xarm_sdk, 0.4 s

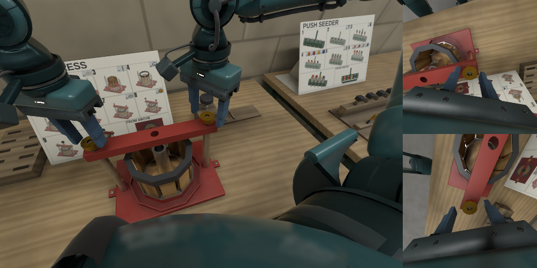R 353 -190 231, 0 0 -100, 93 38 0, 64. L 398 56 233, 0 0 -100, 60 80 0, 44. Base. Head -28 47. Camera 100 -38 484, 60 -32 -74, -47 -88 0
right.set_servo_cartesian([353.4, -190.0, 231.0, 179.8, -0.1, 112.0])
right.set_gripper_position(493)
left.set_servo_cartesian([398.5, 56.3, 233.3, -179.9, 0.1, 142.8])
left.set_gripper_position(338)
base.move(0.0, 0.0, 0.0)
head.move(-28.3, 47.3)

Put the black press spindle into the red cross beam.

right.set_servo_cartesian([376.9, -203.5, 273.7, 179.7, -0.1, 132.6])
left.set_servo_cartesian([410.0, 107.1, 271.0, -179.9, 0.1, 166.0])
